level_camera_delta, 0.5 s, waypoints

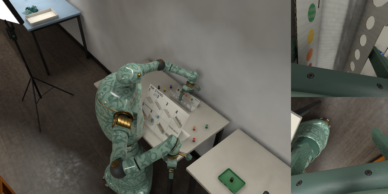R 100 1219 713, 0 100 0, -10 0 -100, 110. L 280 1499 1519, -32 91 -28, -71 -42 -57, 110. Base. Camera 1541, -2 70 72, 100 3 0

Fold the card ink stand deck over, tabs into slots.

R500500500500500500500 L495510496503500496488 B500500500
